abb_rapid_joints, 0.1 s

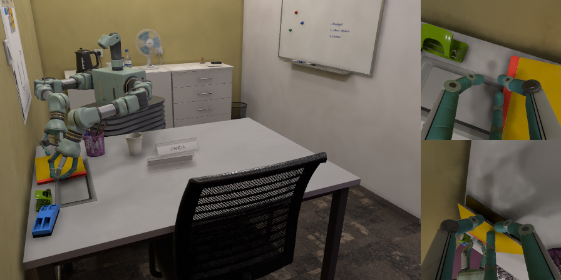R joints 94 -8 -95 71 90 -71 -43, 594 213 38, 45 35 -82, -80 56 -21, 24, tips 0 -23 146, 6 13 142, -20 11 147. L joints 98 47 -104 56 -98 66 -83, 711 431 36, 49 -10 -87, 23 -94 24, 34, tips 0 23 147, 20 -11 147, -29 3 145. Torso joints 153. Base. Camera 1311 1570 625, -76 -54 -36, -58 82 0
T_ROB_R: MoveAbsJ [94.4,-8.0,-95.3,70.8,90.0,-71.2,-42.8], vmax, fine, tool0;
T_ROB_R: g_MoveTo 23.9;
T_ROB_R: Set_thumb [0.0,-22.8,146.5];
T_ROB_R: Set_index [5.7,12.7,141.5];
T_ROB_R: Set_middle [-20.1,11.5,147.1];
T_ROB_L: MoveAbsJ [97.7,46.7,-103.5,55.9,-97.5,65.8,-83.1], vmax, fine, tool0;
T_ROB_L: g_MoveTo 34.1;
T_ROB_L: Set_thumb [0.0,22.8,146.8];
T_ROB_L: Set_index [19.7,-11.5,146.5];
T_ROB_L: Set_middle [-29.5,2.6,145.4];
Set_torso [153.1];
Set_base [0.0,0.0,0.0];

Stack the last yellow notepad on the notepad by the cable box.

T_ROB_R: MoveAbsJ [96.2,-7.0,-94.4,72.5,91.5,-72.3,-41.8], vmax, fine, tool0;
T_ROB_R: g_MoveTo 25.5;
T_ROB_R: Set_thumb [0.0,-22.7,146.7];
T_ROB_R: Set_index [-1.5,16.4,138.7];
T_ROB_R: Set_middle [-20.3,11.7,147.2];
T_ROB_L: MoveAbsJ [99.3,45.8,-103.3,53.3,-96.5,68.7,-85.8], vmax, fine, tool0;
T_ROB_L: g_MoveTo 38.7;
T_ROB_L: Set_thumb [0.0,23.0,146.8];
T_ROB_L: Set_index [19.9,-11.7,146.7];
T_ROB_L: Set_middle [-37.9,11.0,142.8];
Set_base [-0.1,0.0,0.0];
